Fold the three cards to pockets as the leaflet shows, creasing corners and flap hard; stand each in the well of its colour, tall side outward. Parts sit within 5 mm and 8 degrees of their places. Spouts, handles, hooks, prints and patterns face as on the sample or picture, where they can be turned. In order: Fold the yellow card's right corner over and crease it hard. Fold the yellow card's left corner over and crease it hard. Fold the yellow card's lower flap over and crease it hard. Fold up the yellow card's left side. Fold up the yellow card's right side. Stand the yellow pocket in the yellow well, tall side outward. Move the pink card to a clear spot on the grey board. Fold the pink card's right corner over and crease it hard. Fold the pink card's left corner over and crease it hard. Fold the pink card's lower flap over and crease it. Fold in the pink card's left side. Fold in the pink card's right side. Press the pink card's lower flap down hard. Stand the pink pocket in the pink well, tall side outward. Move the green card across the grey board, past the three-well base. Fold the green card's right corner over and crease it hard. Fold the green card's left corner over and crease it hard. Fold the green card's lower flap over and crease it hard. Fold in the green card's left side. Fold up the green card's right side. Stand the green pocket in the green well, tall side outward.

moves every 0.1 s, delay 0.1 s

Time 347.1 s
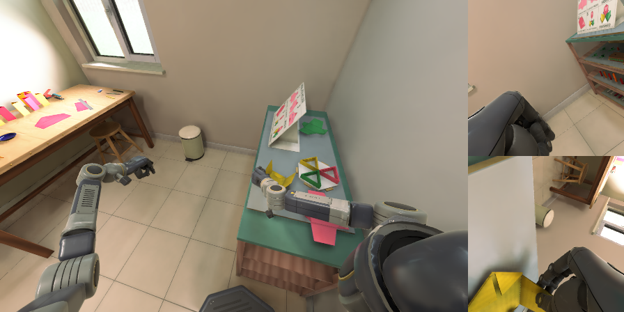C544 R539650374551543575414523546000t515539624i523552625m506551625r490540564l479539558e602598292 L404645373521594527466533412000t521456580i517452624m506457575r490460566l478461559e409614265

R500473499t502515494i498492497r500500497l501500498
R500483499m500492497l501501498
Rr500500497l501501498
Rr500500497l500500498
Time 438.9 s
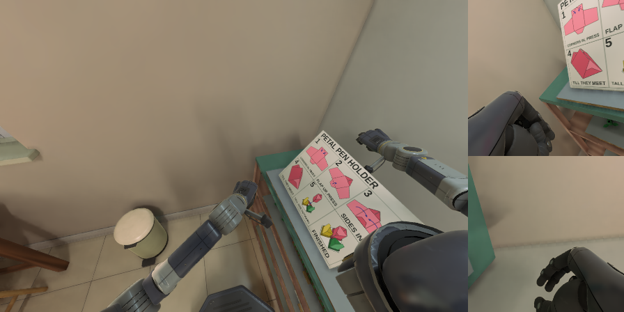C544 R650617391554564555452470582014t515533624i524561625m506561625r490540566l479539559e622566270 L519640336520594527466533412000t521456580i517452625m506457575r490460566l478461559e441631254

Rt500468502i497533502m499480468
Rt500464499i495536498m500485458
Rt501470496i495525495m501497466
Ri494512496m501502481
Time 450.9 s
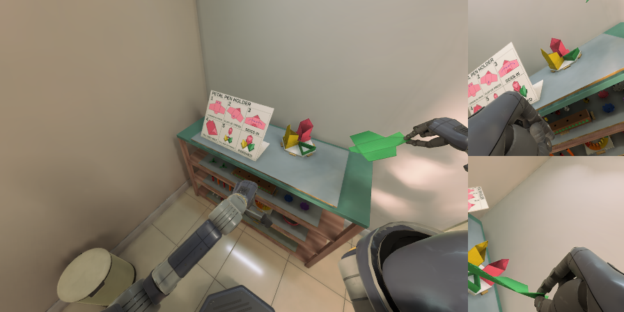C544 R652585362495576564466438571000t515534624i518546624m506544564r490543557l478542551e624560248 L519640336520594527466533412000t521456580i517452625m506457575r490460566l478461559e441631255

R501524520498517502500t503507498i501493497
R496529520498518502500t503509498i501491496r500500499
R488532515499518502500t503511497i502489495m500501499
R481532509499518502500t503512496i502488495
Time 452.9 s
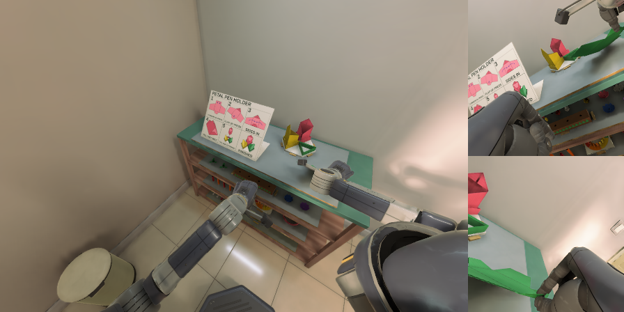C544 R608638360535591524571458557000t515535624i518545624m506545563r490543556l478542551e619583272 L519640336520594527466533412000t521456580i517452625m506457575r490460566l478461559e442631255

R500535501485500510500t504511496i501489495e496505509
R500532501486500510500t503513496i500486494e495504511
R500527501487500509500t504516494e495503511
R501522501489500508500t504518494e496502510
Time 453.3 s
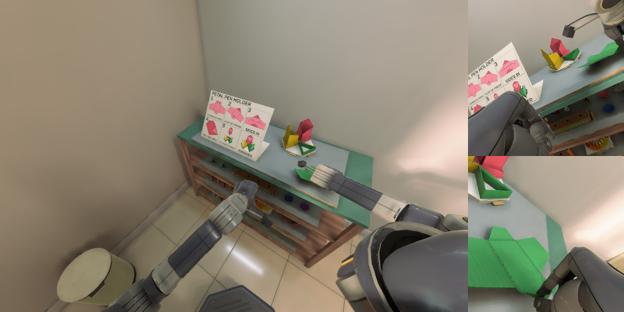C544 R608654360520598502575483564000t515533624i518544623m506545563r490543556l478542551e617585276 L519640336520594527466533412000t521456580i517452625m506457575r490460566l478461559e442631255

R501515500492500506500
R500509499495500503500t503513496i502490496
R499504499t501504499i501496499
Rt500499500i500501500
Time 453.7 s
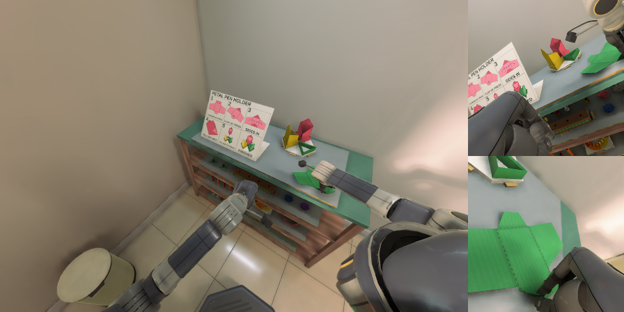C544 R608660360513599491576496565000t515534624i518545624m506545563r490543556l478542551e615586280 L519639336520594527466533412000t521456580i517452625m506457575r490460566l478461559e442631255

Rt501498500i500502501
Rt500497500i499503501
Rt501496500i499504501
R500498499t500488500i497519501m500499505r500500503l500498504
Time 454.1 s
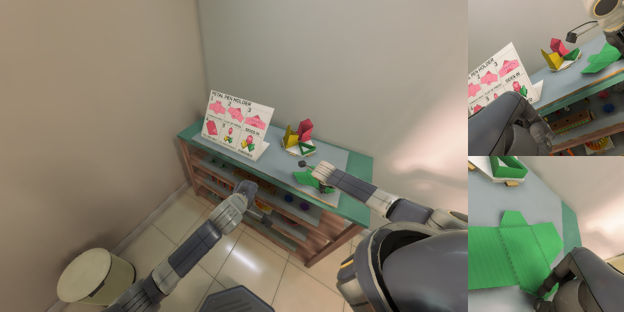C544 R608661360513599491576496565001t515530624i517548625m506545563r490543556l478542551e615586280 L519640336520594527466533412000t521456580i517452625m506457575r490460566l478461559e442631255

Rt500485500i498523501m500498507r500499504l500499503
Rt500489500m500499507r500498507l501498506
Rt500497500m500501504r500499504l500500503
Rt500503500m500500502r499501503l500500503
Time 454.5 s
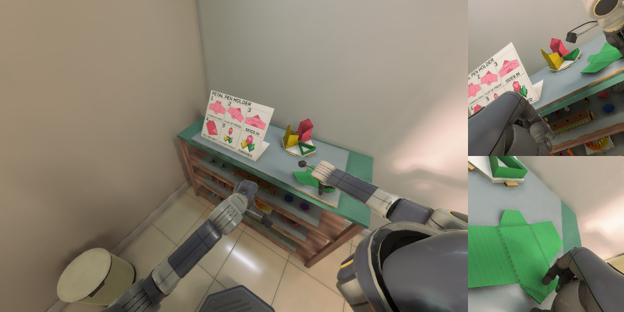C544 R608660360513599491576496565025t515517624i515570626m506544570r490541562l479540556e615586280 L519639336520594527466533412000t521456580i517452625m506457575r490460566l478461559e442631255

Rt500505500m500500502r500500502l500500502
Rt500504500m500500502r500500502
Rm500500502
Rm500500502r500499501l500500501
Rr500499501
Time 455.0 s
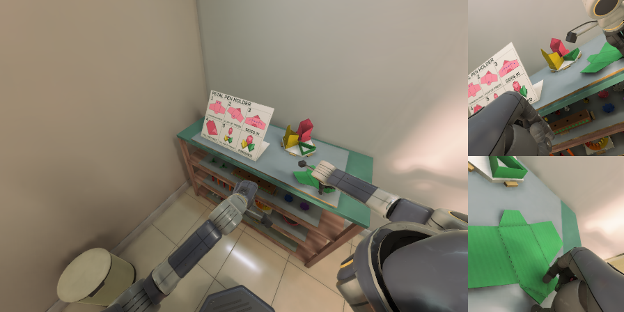C544 R608660360513599491576496565021t515522624i515571626m506544573r490541565l478540559e615586280 L519639336520594527466533412000t521456580i517452625m506457575r490460566l478461559e442631255

hold
Rr500500501l501499501
hold
R499499498
R496495493
R492490488
R493483490
R497479495
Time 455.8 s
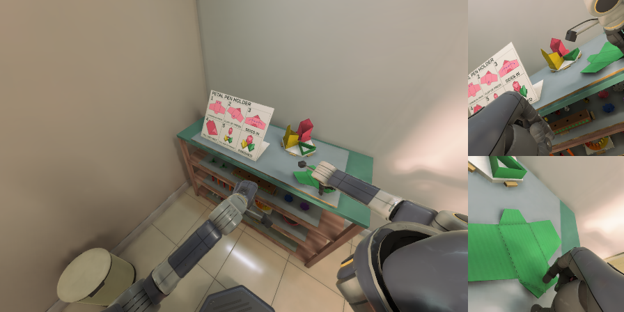C544 R606658358513599491576496565021t515522624i515571626m506544574r490540566l479539560e616585278 L519640336520594527466533412000t521456580i517452625m506457575r490460566l478461559e442631254

R499486498
hold
R499499499
hold
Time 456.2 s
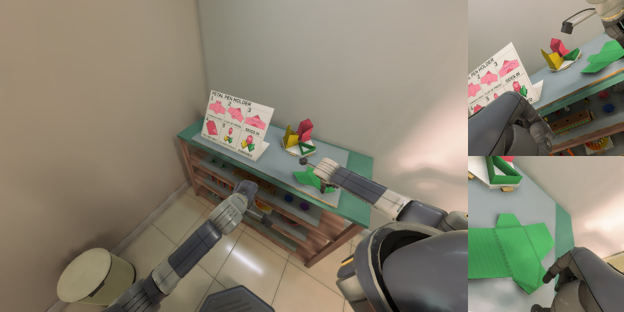C544 R606653357513599491576496565021t515522624i515571626m506544574r490540566l479539560e617583277 L519640336520594527466533412000t521456580i517452625m506457575r490460566l478461559e442631255

hold
B502498495
B505495486
B509492476
B513489468
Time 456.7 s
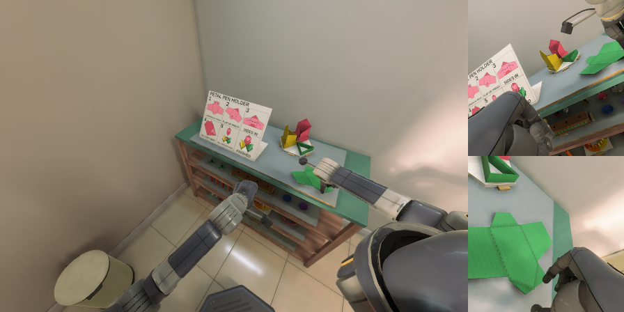C544 R606652357513599491576496565021t515522624i515571626m506544574r490540566l479539560e618583278 L519639336521594527466533412000t521456580i517452625m506457575r490460566l478461559e442631255

B516486459
B518482451
B521480444
B523478438
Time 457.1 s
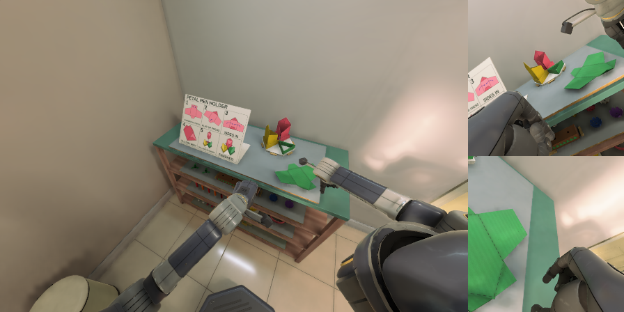C544 R606653357513599491576496565021t515522624i515571626m506544574r490540566l479539560e618583277 L520640336521594527466533412000t521456580i517452625m506457575r490460566l478461559e442631255

B524476432
B526474427
B528472424
B528472423
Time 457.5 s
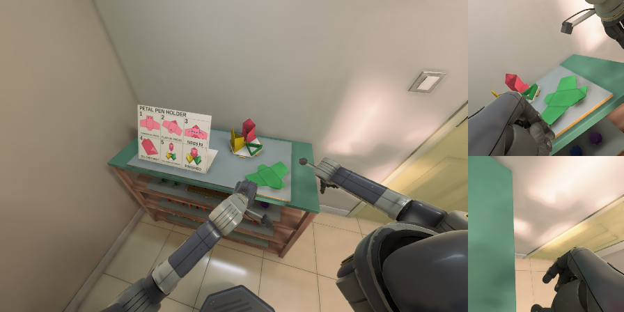C544 R606653357513599491576496565021t515522624i515571626m506544574r490540566l479539560e617583277 L519639336521594527466533412000t521456580i517452625m506457575r490460566l478461559e442631255

B528472422
B528472422
B527472424
B526473427
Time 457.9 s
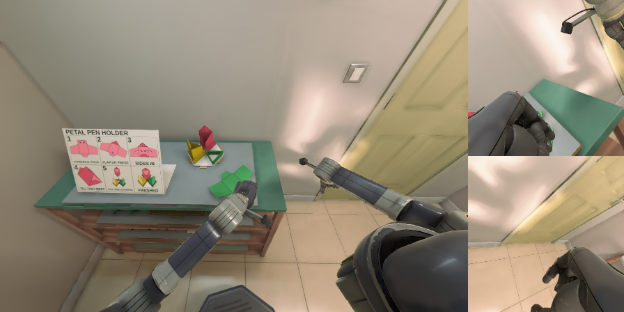C544 R606653356513599491576496565021t515522624i515571626m506544574r490540566l479539560e617583277 L519639335520594527466533412000t521456580i517452625m506457575r490460566l478461559e442631254

B525475431
B524477435
R499499499500499500500 B522480441
B519482449
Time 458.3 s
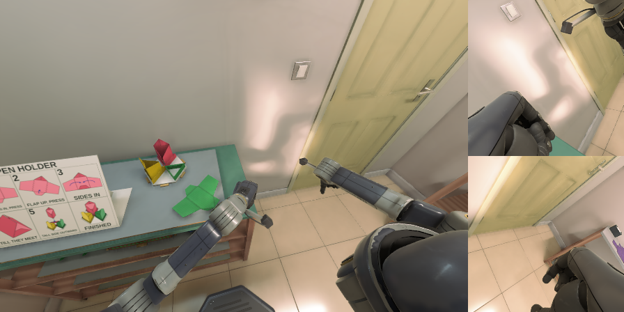C544 R605653356513599491576496565021t515522624i515571626m506544574r490540566l479539560e617583276 L519640335520594527466533412000t521456580i517452625m506457575r490460566l478461559e441631254

R499498498 B516485457
B513488465
B510491473
B507494483
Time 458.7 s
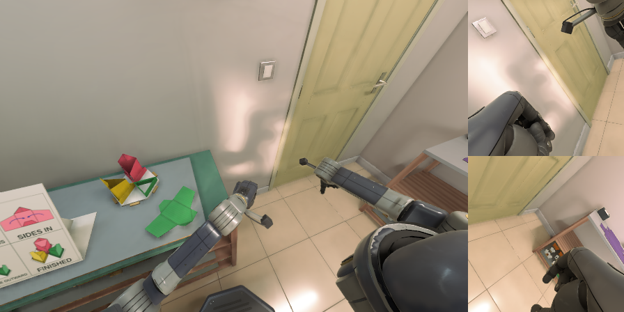C544 R605653356513599491575496566021t515522624i515571626m506544574r490540566l479539560e617583276 L519640335520594527466533412000t521456580i517452625m506457575r490460566l478461559e441631254

B503497492
hold
hold
hold
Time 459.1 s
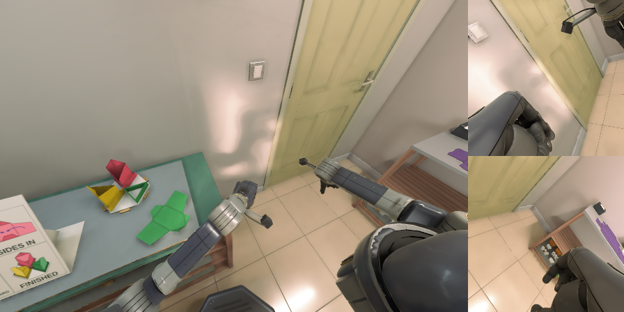C544 R605653356513599491575496566021t515522624i515571626m506544574r490540566l479539560e617583276 L519639335520594527466533412000t521456580i517452625m506457575r490460566l478461559e441631254

hold
hold
hold
hold
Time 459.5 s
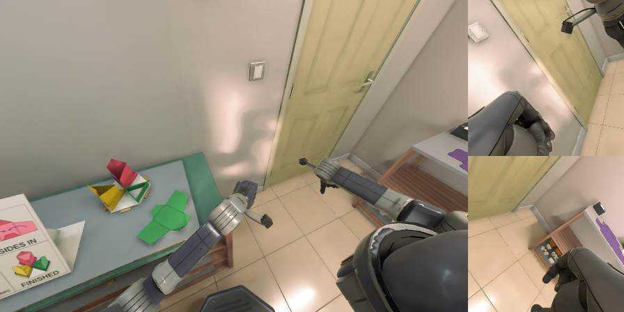C544 R605653357513599491575496566021t515522624i515571626m506544574r490540566l479539560e617583277 L519640336520594527466533412000t521456580i517452625m506457575r490460566l478461559e442631255

R486498508502494500500 L490499498
R472497517503488500500 L480500498
R460497514503486499500e494501516 L474501498499500500500
R452496507503485499500e494500515 L472500498
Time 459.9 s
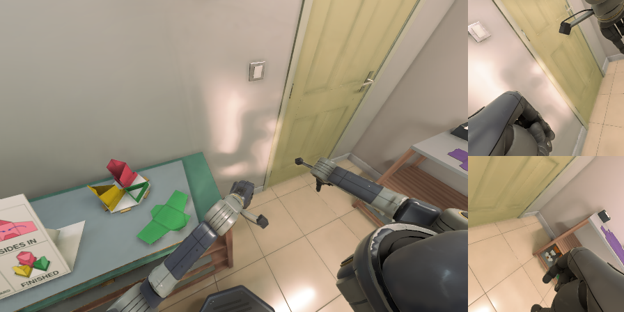C544 R599653361513599494569495572021t515522624i515571626m506544574r490540566l479539560e616584280 L515640335520594527466533412000t521456580i517452625m506457575r490460566l478461559e440632251

R449496500503486500500e493503513 L471500497500500501500
R449496496503486501500e493505511 L471501497
R449496493503486501500e493505511 L472501497499501501500
R449497491504486501500e492506511 L472501497
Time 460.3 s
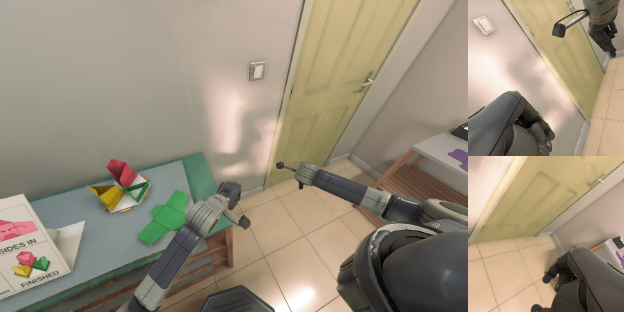C544 R578651362514599502551491585021t515522624i515571626m506544574r490540566l479539560e613585285 L503640335520594527466532412000t521456580i517452625m506457575r490460566l478461559e439634242

R450497490503486501500e491506512 L471501498
R450497489503486501500e489506514 L470501498499500500500
R450497488503486501500e488507515 L471501497499500501500
R450497487503486501500e487507516 L471501497
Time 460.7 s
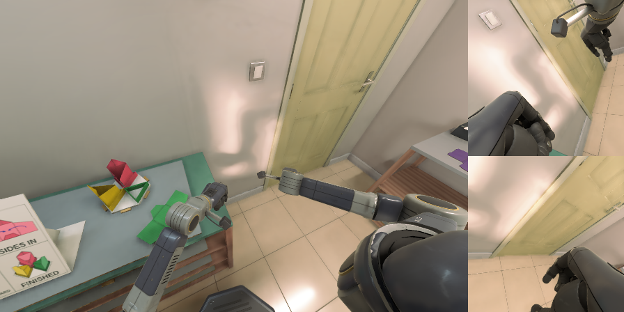C544 R555650359512599510532487594021t515522624i515571626m506544574r490540566l479539560e609588291 L490641334520595525465531411000t521456580i517452625m506457575r490460566l478461559e440635235

R451497486503486502500e485507516 L471502497
R451497485503486502500e484508516 L472502497499500500500
R451497485502485502500e482508516 L472502497499500501500
R451498484502485502500e480508516 L471502498499500501500
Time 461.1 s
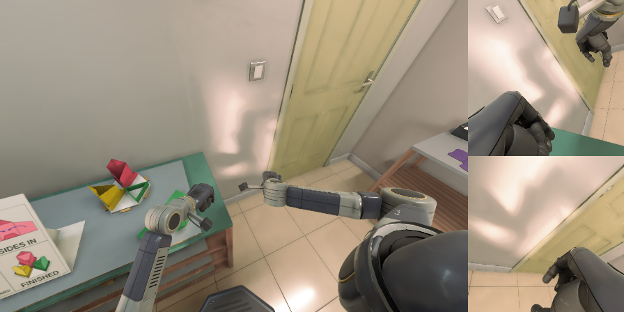C544 R533649353507598516511483598021t515522624i515571626m506544574r490540566l479539560e602591298 L477641333519595524465530411000t521456580i517452625m506457575r490460566l478461559e442636231

R452498483503486502500e478507517 L471502498
R452498483503486502500e477508516 L471502498
R452498482502486502500e476509515 L472503497499501501500
R453498482502486503500e475508514 L472503497
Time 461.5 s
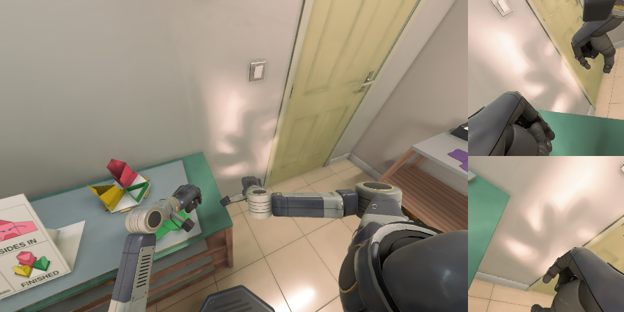C544 R511648346500598520489480597021t515522624i515571626m506544574r490540566l479539560e593594306 L465643332518596523464529411000t521456580i517452625m506457575r490460566l478461559e444636229

R453499481502486503500e474507513 L471503498
R454499480502486503500e473506513 L472503498
R454500479502486503500e472506511 L472503497499500501500
R455500478501486503500e472506509 L472504497
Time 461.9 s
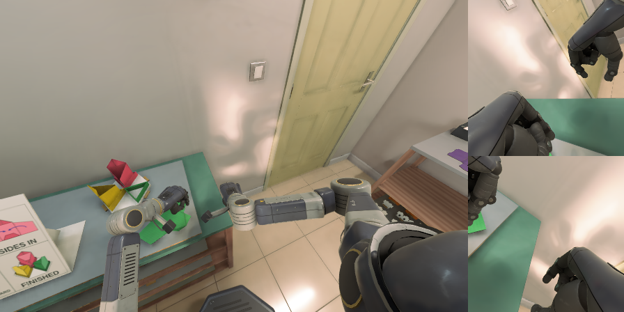C544 R490648338491597522469476592021t515522624i515571626m506544574r490540566l479539560e581597312 L452644331518596523463528411000t521456580i517452625m506457575r490460566l478461559e443636229

R455500477501485503500e472505508 L472505498
R456501476501486503500e471505507 L472506498
R457502474501486503500e471505505 L473505498499500501500
R459503472501486504500e473505503 L473507497
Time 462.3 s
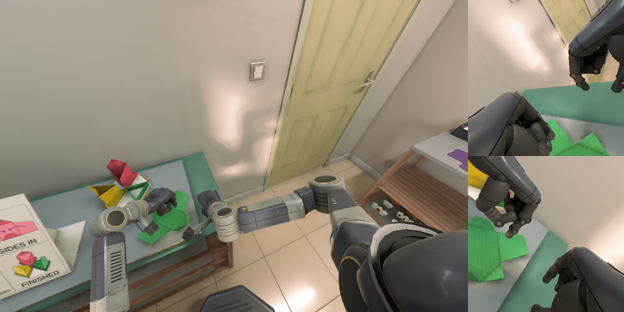C544 R469648328483596521451473583021t515522624i515571626m506544574r490540566l479539560e567600316 L440647331517596522463527411000t521456580i517452625m506457575r490460566l478461559e441635231

R463506468501486504500e475506501 L474509497
R468508466501486504500e478507499 L476511498
R480509469501485504500 L483511499499501501500
R493509475500486503500 L490511499
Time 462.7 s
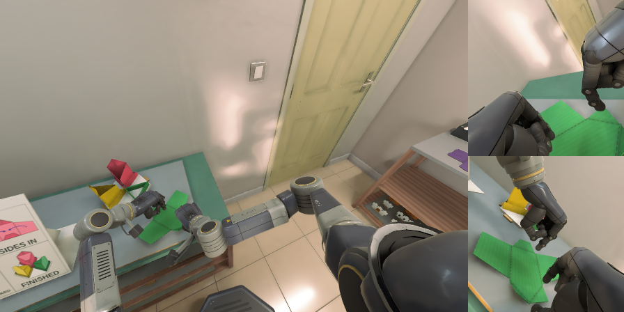C544 R452651314474595518436469570021t515522624i515571626m506544574r490540566l479539560e556603316 L428651330516596521463525411000t521456580i517452625m506457575r490460566l478461559e439635233

R500505486500492502500 L497506499
R501501495
hold
hold
